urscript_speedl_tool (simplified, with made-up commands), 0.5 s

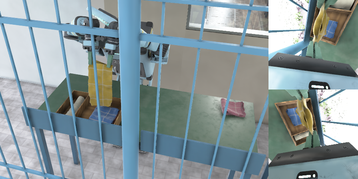R -244 794 1394, -4 90 -43, -24 -43 -87, 3. L -138 797 1365, -19 90 -38, 24 42 87, 3. Base. Camera 1170, 0 58 82, 100 0 0

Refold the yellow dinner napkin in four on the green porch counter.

right: speedl(in_tool([0.000, 0.000, 0.000, 0.00, 0.00, 0.00]), a=5)
right: rq_move(255)
left: speedl(in_tool([0.000, 0.000, 0.000, 0.00, 0.00, 0.00]), a=5)
left: rq_move(255)
set_base([0.000, 0.041, 0.000])
